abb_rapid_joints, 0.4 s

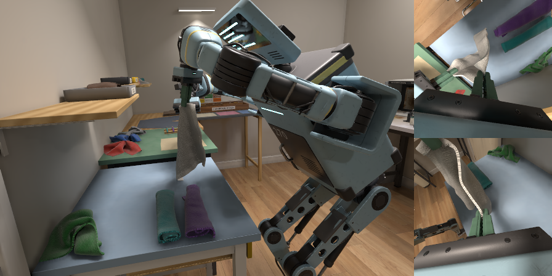R joints 147 67 -104 122 -61 48 -20, 478 -176 974, 23 69 -69, 93 -37 -5, 3. L joints 144 3 -74 82 99 -103 37, 482 -61 1070, 18 -8 -98, 70 71 7, 4. Torso joints 310. Base. Camera 571 801 1162, -18 -95 -25, -98 20 -5
T_ROB_R: MoveAbsJ [147.3,67.5,-104.1,121.8,-60.7,48.4,-20.0], vmax, fine, tool0;
T_ROB_R: g_MoveTo 3.0;
T_ROB_L: MoveAbsJ [143.6,2.8,-74.2,81.5,98.7,-103.0,36.6], vmax, fine, tool0;
T_ROB_L: g_MoveTo 3.9;
Set_torso [310.2];
Set_base [0.0,0.0,0.0];

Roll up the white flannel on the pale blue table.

T_ROB_R: MoveAbsJ [150.5,64.4,-101.3,118.6,-59.4,62.9,-23.4], vmax, fine, tool0;
T_ROB_R: g_MoveTo 0.0;
T_ROB_L: MoveAbsJ [143.7,5.3,-75.8,85.0,103.2,-100.3,24.1], vmax, fine, tool0;
T_ROB_L: g_MoveTo 0.0;
Set_base [0.0,-0.1,0.0];
